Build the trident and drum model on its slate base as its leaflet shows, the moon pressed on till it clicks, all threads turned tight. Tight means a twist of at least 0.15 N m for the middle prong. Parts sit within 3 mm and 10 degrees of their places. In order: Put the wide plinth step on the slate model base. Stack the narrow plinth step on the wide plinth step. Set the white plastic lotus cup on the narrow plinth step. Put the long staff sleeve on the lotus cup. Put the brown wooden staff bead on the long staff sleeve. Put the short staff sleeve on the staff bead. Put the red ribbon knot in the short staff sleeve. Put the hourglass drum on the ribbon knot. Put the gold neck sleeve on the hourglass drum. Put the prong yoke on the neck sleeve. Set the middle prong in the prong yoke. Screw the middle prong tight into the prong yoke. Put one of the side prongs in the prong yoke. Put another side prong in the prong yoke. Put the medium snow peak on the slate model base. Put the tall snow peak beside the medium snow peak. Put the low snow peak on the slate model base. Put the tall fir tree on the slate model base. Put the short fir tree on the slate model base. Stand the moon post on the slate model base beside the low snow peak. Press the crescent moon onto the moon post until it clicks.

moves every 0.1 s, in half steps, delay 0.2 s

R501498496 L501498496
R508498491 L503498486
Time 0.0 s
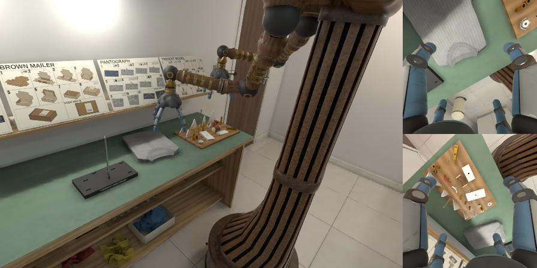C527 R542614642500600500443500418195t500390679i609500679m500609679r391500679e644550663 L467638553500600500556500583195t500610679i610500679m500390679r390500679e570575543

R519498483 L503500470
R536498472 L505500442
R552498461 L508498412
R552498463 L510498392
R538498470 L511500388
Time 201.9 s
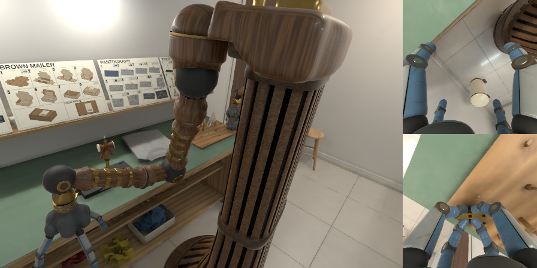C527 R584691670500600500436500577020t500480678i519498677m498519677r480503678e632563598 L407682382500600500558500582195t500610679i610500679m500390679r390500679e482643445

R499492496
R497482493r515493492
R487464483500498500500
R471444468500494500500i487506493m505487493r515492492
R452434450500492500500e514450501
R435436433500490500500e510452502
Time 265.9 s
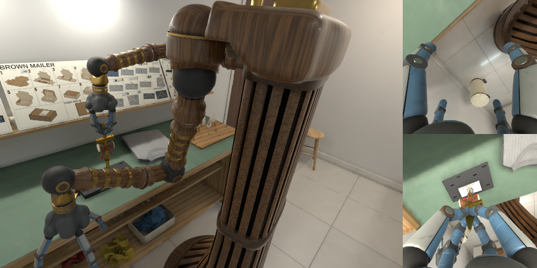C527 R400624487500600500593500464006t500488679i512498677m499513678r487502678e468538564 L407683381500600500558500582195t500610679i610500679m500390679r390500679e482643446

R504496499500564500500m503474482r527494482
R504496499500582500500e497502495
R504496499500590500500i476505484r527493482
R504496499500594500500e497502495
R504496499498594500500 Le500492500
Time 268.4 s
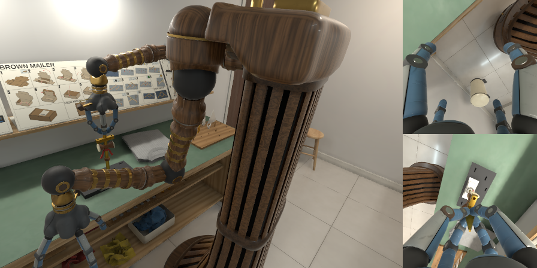C527 R400624486501600500469500595006t500488679i512499678m499513678r487502678e468540564 L407682381500600500558500582195t500610679i610500679m500390679r390500679e483644445

R506496501500586500500t499520487i477510484m505473481r527485481
R506496501500554500500e497500495
hold
hold
Rt499520487i477511484m506473481r527484480
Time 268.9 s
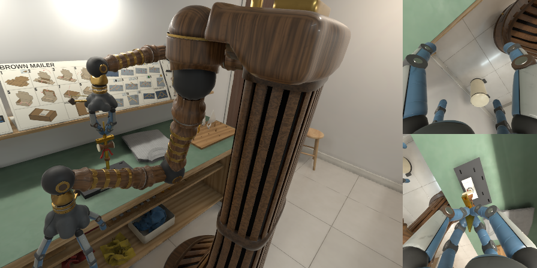C527 R400624486500600500535500594006t500488679i512499678m499513678r487501678e468540564 L407683381500600500558500582195t500610679i610500679m500390679r390500679e482644445

Rt499515491i482504489m504479487r522492486
R506496501500500500500t500505497i494503497m502493496r507496496
Rt500499500i501500500m500501500r499500500
Rt500499500m500501500r499500500
Rt500499499i502501499m500502499r498500499
Rt500499499i502501499m501502499r498499499
Rt500494499i506502500m501506500r494499500
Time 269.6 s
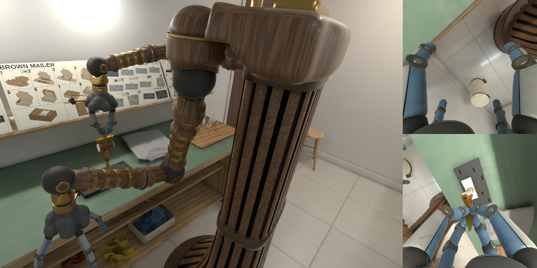C527 R400624486500600500537500593010t500485679i514498678m499515678r485502679e468540564 L407683381500600500558500582195t500610679i610500679m500390679r390500679e483644445

Rt500487500i513502501m501512501r489498501
Rt500486500i515503501m501509501
Rt500494500i508501501
Ri502500501
Rt500502500
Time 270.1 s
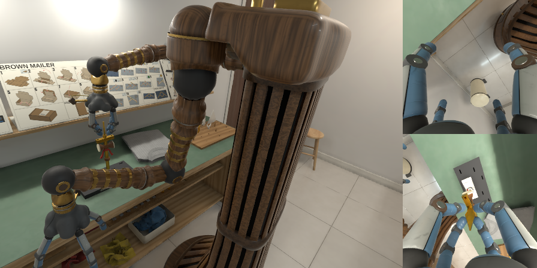C527 R400624486500600500536500593035t500471679i527500678m500525678r475500679e468540564 L407682381500600500558500582195t500610679i610500679m500390679r390500679e483644445

Ri498500500
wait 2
R504498501500466500500
R504498501500432500500e497502495
R502498500500416500500 Le500494502
R502496500500410502500
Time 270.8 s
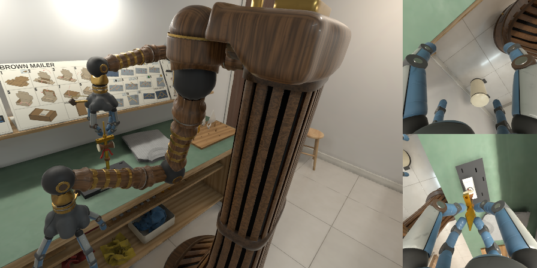C527 R400624486500600500519500598034t500473679i527500679m500526678r473500679e468540564 L407683381500600500558500582195t500610679i610500679m500390679r390500679e483644445

R504498501500408502500
R504500501500408500500e497504495
R502498500500408500500
R502496500500408500500e497498495
R504498501500408500500 Le500494500
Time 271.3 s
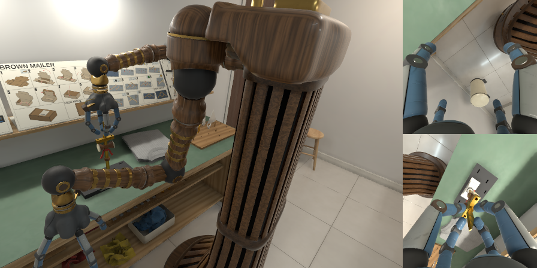C527 R400624486500600500438500579034t500473679i527500679m500526678r473500679e468540564 L407683381500600500558500582195t500610679i610500679m500390679r390500679e482643446

R504498501500408500500
R504498501500408500500
R504500501500408500500e497504495
R502498500500408502500 Le500500498
R504498499500406502500
